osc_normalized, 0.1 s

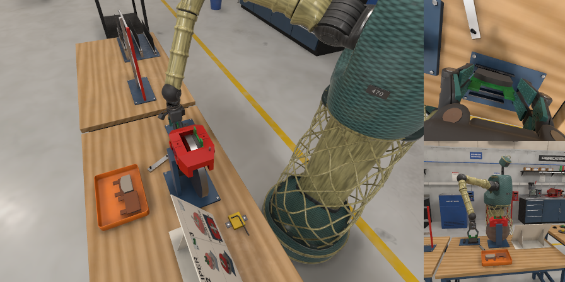R 464 -695 103, 0 0 -100, -41 -91 0, 87. Base. Camera 986 34 944, -51 -47 -72, -68 73 1

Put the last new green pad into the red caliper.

[0.015, 0.003, 0.148, 0.005, -0.003, -0.145, -0.39, 0.000, 0.000, 0.000]
